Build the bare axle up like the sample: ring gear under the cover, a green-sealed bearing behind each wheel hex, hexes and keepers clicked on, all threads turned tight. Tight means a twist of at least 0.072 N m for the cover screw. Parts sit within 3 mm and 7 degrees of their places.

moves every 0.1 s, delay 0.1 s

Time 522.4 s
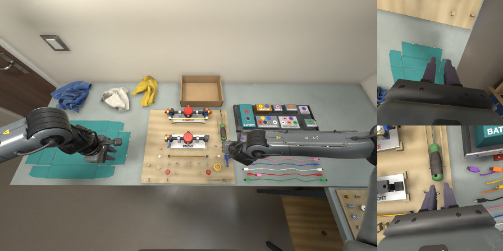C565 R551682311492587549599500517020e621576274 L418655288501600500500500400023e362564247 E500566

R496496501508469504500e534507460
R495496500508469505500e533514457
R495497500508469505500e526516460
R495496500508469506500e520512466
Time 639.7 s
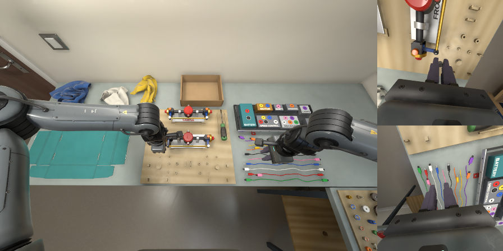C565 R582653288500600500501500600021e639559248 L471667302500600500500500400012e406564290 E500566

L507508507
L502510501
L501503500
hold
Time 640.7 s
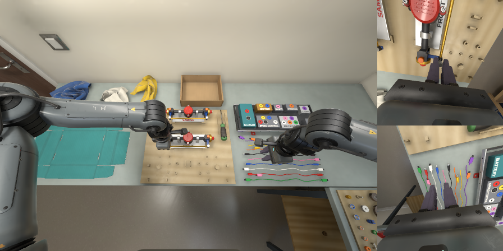C565 R582654288500600500501500600021e639560248 L474670304500600500500500400012e411566292 E500566

L500510500
L500509500
hold
hold
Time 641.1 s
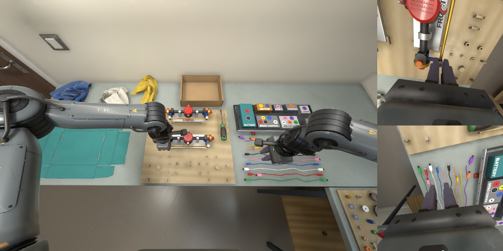C565 R583654288500600500501500600021e639560248 L475673304501600499500499400012e411568292 E500566

L500502500
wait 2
L500506500
L500510500
L499513500
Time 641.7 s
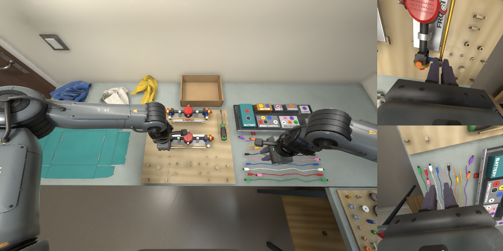C565 R582654288500600500501500600021e639560248 L475673304501600499499499400012e412568292 E500566

L499514500
L499510500
L499505500
L499500500
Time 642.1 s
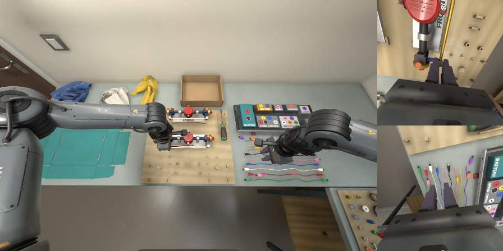C565 R582654288500600500501500600021e639560248 L475674304501600499499499400012e411568292 E500566

L500496500
L500496500
hold
hold
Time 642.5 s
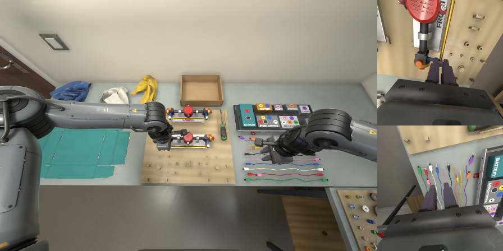C565 R583653288500600500501500600021e639560248 L475673304501600499500499400012e411568292 E500566

L500500500
R500500500 L500502500
hold
hold
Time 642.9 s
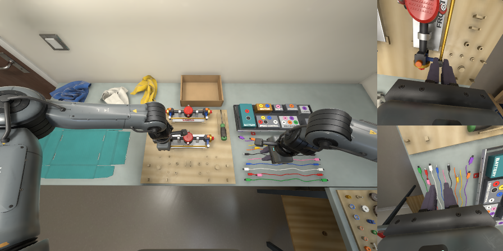C565 R583654288500600500501500600021e639560248 L475673304501600499500499400012e411568292 E500566

R500500500500500500527 L500501500500500500510
L500501500500500500509
hold
hold
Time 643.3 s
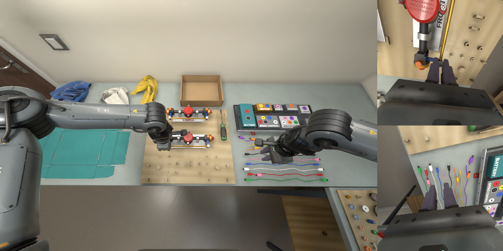C565 R583654288500600500501500600021e639560248 L475673304501600499500499400014e411568292 E500566

hold
hold
hold
hold
R499500502500501500500 L500498500
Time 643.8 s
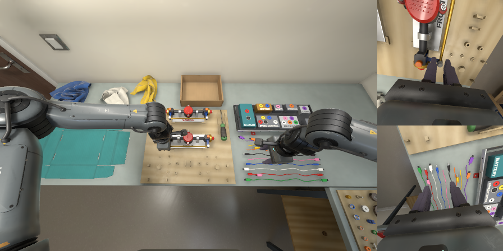C565 R583653288500600500501500600048e639560248 L475673304501600499500499400021e411568292 E500566

R492500510500509500500 L500490500500498500500
R485500520500519500500 L499482501500495500500
R479504528500526500500 L498478501500487500500
R476509532500531500500 L498477499500477500500
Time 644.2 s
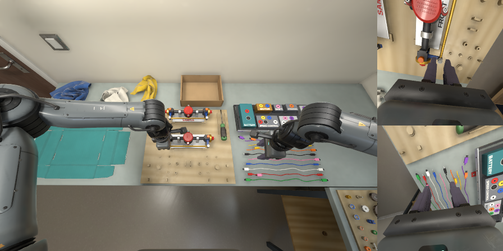C565 R577654296500600500526500597048e633558258 L474667304501600500510499400021e409565291 E500566

R475513533500532500500 L498476499500471501500
R475516532500533500500e472504534 L498476499500470501500e496482497
R476517532500533500500e471506531 L497476499500470500500e497476496
R476518531500532500500 L497475498500469500500e495479495
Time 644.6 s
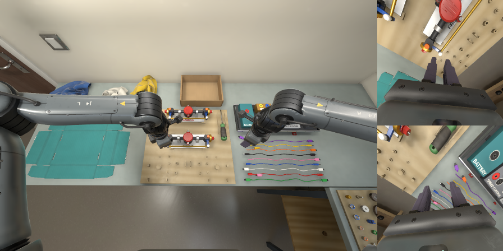C565 R566661310500600499570501572048e620560273 L473656304500600500553500415021e407557289 E500566

R476520531501533500500 L498475498500469500500e496476494
R478522530501533500500 L497476499500469500500e497479494
R478523529501532500500 L497476499500469500500e496479493
R479524527500531500500 L497475499499470500500e497477492
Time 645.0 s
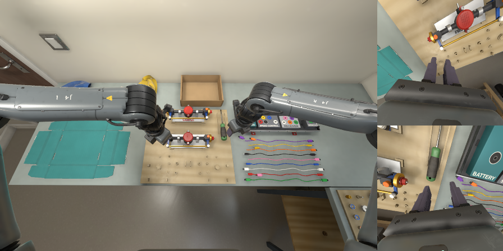C565 R557669322500600500594500535048e611565282 L472646303501600501583500444021e406550287 E500566

R484522521500526500500 L496475498499470500500e496480492
R490517515501520500500 L497476499500469500500e497478491
R495510508501511500500 L498476498500469500500e496479490
L497475498500469500500e497485491
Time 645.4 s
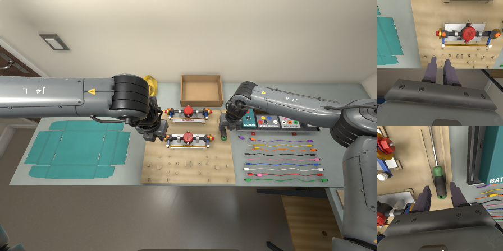C565 R550678331500600500600500499048e599574288 L471633302501600500600499494021e404538282 E500566

L496476498500469500500e497480489
L496476498500470500500e497480488
L496476498499470500500e498481488
L496477498499470500500e498481487
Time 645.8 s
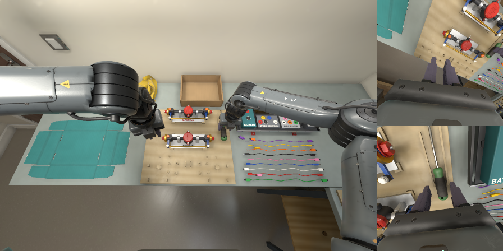C565 R550678331500600500600500499048e599574288 L469623301500600500592499540021e402530277 E500566

L496480499500475500500e498487490
L497486499500482500500e497494494
L498493499500491500500
hold
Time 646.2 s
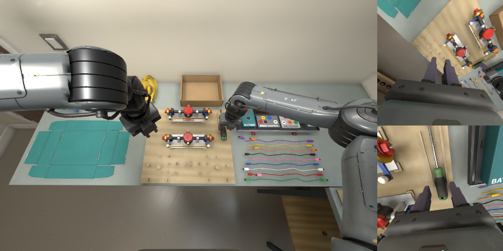C565 R550678331500600500600500499048e599574288 L467616301500600500577499564021e401526274 E500566

hold
hold
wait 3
R500513499
R500525498499501500500
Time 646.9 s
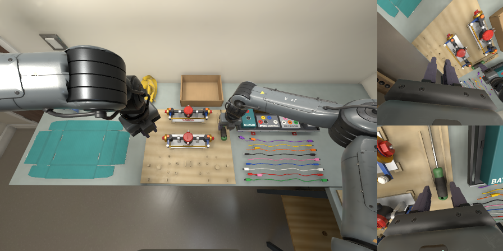C565 R550679331500600500600500499048e599574288 L467616301500600500577499564021e401526274 E500566

R500526497
R500520500
R501511500
hold
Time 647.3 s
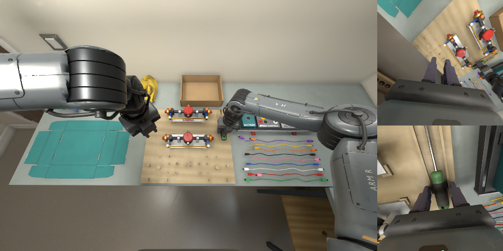C565 R550689330500600499600500498048e597580289 L467616301500600500577499564021e401526274 E500566

hold
R500500501
hold
R500500500500500500460 L500500500500500500527
R500500500500500499460
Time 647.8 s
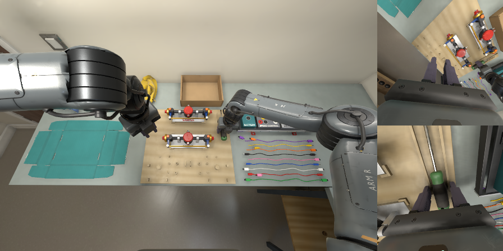C565 R550689330500600499600500498048e597581289 L467616301500600500577499564021e401526274 E500566

R500500500500500499460
R500500500500500500460
R500500500500500500490
R500500500500500500490
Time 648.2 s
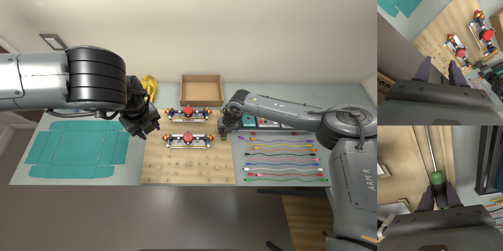C565 R550689330500600499600500498032e596581289 L467616301500600500577499564048e401526274 E500566

R500498500500500500490 L501499500500498500500
R500489500 L505495501500490500500e506494499
R499478499499502500500 L510491502500482500500e512486497
R497472496492510501500 L515489503500475500500e515488500
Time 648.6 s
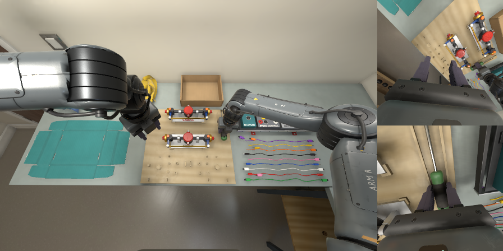C565 R550686330500600499600500497032e598578289 L469615301500600500570499572048e403523273 E500566

R494470492484518502500 L518489503500470500500e516494504
R491470488481522504500e489489506 L520490504500469500500e517498507
R488470486480523506500e491483505 L521492504500469500500e519498507
R488470486480523508500e495481503 L522495504500468500500e522492503
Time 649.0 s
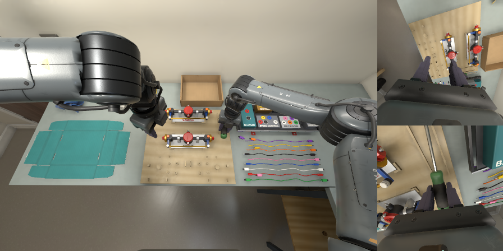C565 R547675327494598480597501475032e595575290 L476610302500600501537499593048e409522275 E500566

R486470487481523509500e503487499 L523495504500468500500e522492503
R484471487482523511500e513497494 L523495503500468500500e520498506
R483472486483524512500e522501490 L522497503500468500500e518503508
R482472486484524514500e531507484 L523498504500468499500e520498504
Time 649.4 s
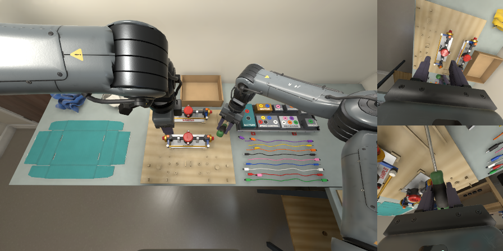C565 R540660320466584458579501438032e599569288 L487608304500600500482500598048e421520278 E500566

R481472487485523516500 L523498504500468499500e522495501
R480473487487523517500 L522498503500469500500e522499503
R480473488489524518500 L522498503500469500500e521504507
R480473490491524519500 L523499503500468500500e520507508
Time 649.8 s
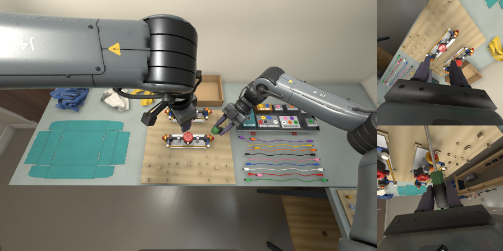C565 R531647314434563460552500414032e617579276 L497607306500600500438500578048e430519280 E500566

R479474491493524520500 L523500503500468500500e521508507
R477475492494524521500 L522500503500469500500e521506505
R477475493496524521500 L522500503500470500500e522499500
R476476494498524521500 L518501502500474500500e518499499
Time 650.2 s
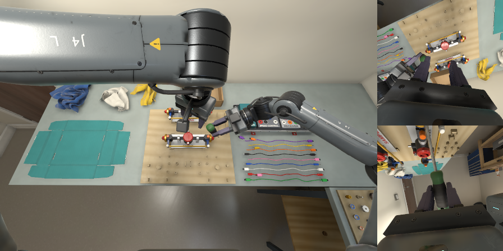C565 R522636310408536483518500402032e631592257 L507607307500600500408500540048e440521281 E500566

R476479495500524521500 L513501501500481500500e511506504
R478484497501520518500 L507501500500490500500e505508505
R484489499501515514500
R491494500501509508500
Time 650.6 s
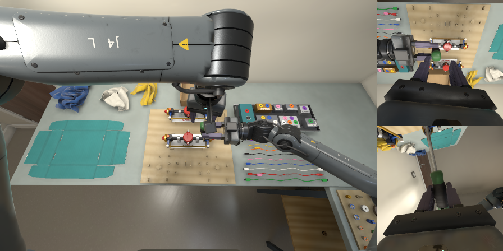C565 R512628308401509513487500401032e634600245 L512607308500600499401500517048e444523283 E500566

hold
R500500501
hold
hold
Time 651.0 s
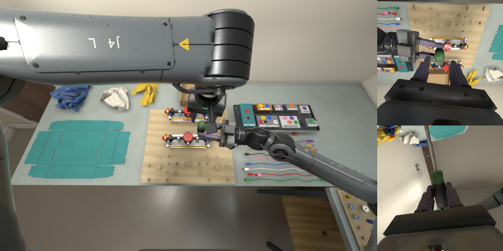C565 R511627308402504518482500402032e634601245 L512607308500600500402500518048e444523283 E500566

hold
hold
L501509501e499509506
L501518500e498518511
L500521499e497520511
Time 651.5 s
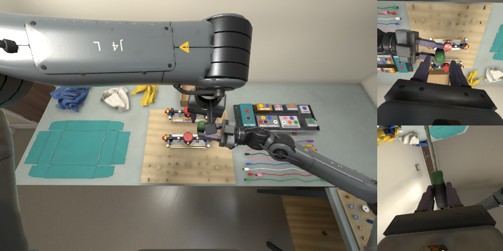C565 R511627308402504518482500402032e634601245 L513611308500600500402500518048e443527285 E500566

L500520500e498519510
L501518501e498517509
L500516500e498514507
L500510500501500500500
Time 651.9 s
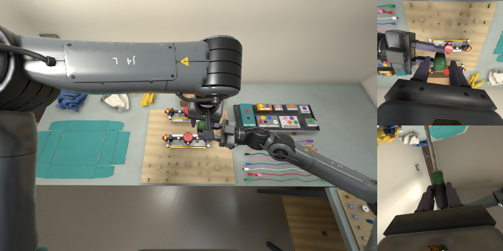C565 R511627308402504518482500402032e634601245 L513619308500600500402500518048e443535289 E500566

L500503500
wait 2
L500500500500500500460
L500500500500500500460
L500500500500500500460
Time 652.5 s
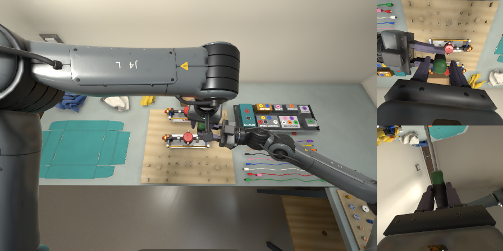C565 R511627308402504518482500402032e634601245 L513620308500600500402500518048e443535289 E500566

hold
L500500500500500500462
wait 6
R501500500500500500540
R501500500500500500540
R500500500500500500540
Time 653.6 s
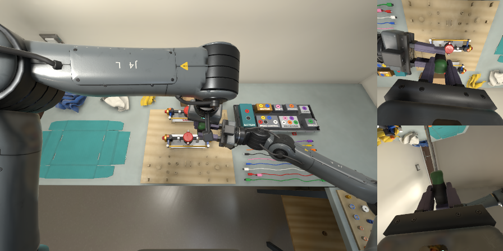C565 R511627308402504518482500402032e634601245 L513620308500600500402500518028e443535289 E500566

R500500500500500500540
R500500500500500500540
R500500500500500500540
R500500500500500500527
